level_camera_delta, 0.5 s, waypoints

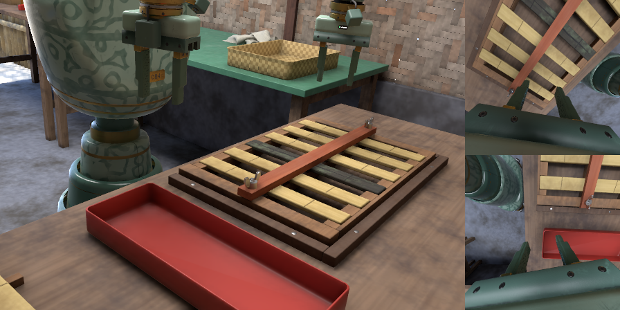R -100 204 697, 0 100 0, 91 0 -41, 52. L 234 218 944, -1 100 0, -96 -1 28, 52. Base. Camera 392, 3 40 92, 100 -7 0

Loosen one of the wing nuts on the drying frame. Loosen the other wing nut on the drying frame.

R554532490500625499500 L540525525500614500500 B500500500
